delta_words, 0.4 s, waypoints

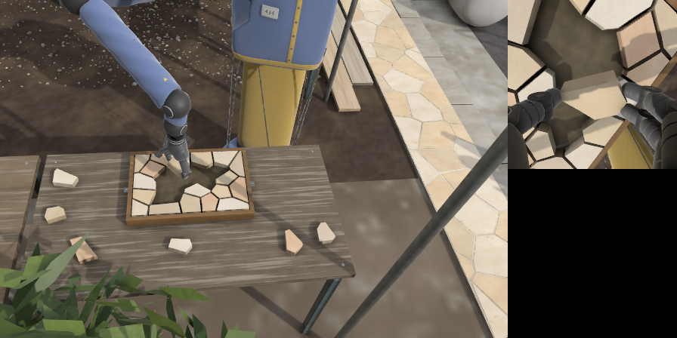R -179 1247 973, -4 99 14, -55 -14 83, 76, tips 0 -51 177, 15 47 178, -15 50 178. Base. Camera 1369, 7 79 61, 100 -9 0

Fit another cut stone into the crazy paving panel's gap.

R right 47 down 1 away 13 tipaway 4 ccw 25 tipright 6 close 15t500520497i500484498m500484498 B500500500
